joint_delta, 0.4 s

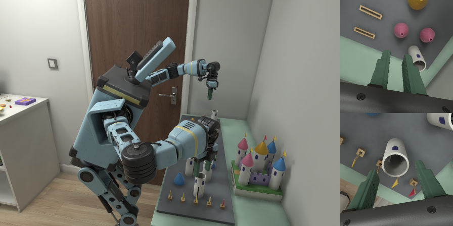R joints 125 70 -93 115 96 -94 98, 434 -360 1006, 1 0 -100, 80 60 0, 55. L joints 134 39 -94 75 -77 102 -142, 576 285 1113, 0 0 -100, -2 100 0, 19. Torso joints 427. Base. Camera 258 -1063 1570, 4 92 -40, 100 -2 5

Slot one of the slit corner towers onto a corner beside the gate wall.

R452506484509460547497492 B500500500
